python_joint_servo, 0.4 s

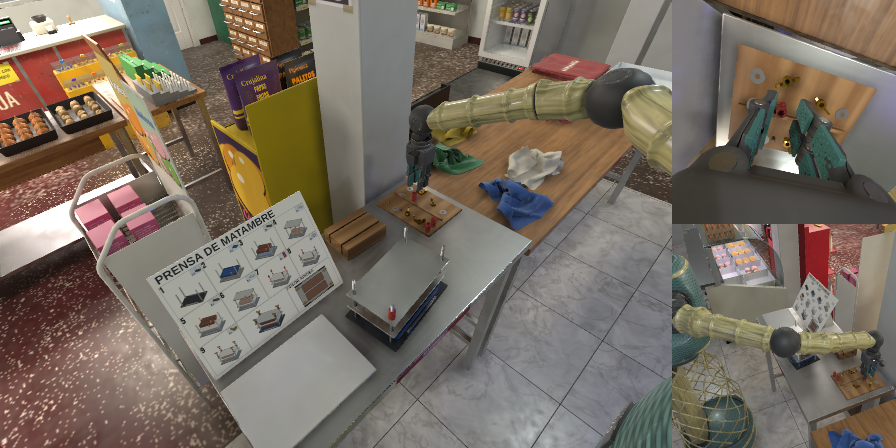R joints 90 45 62 59 105 67 -81, 900 -526 943, -1 0 -100, -100 -2 1, 28. Torso joints 826. Base. Camera 275 301 1722, 59 -43 -69, -65 -76 -8
arm.servo_j([1.573, 0.792, 1.084, 1.027, 1.840, 1.170, -1.409])
arm.gripper.move(0.028)
torso.move(0.826)
base.move(0.000, 0.000, 0.000)

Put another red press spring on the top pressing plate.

arm.servo_j([1.531, 0.768, 1.081, 1.012, 1.839, 1.129, -1.397])
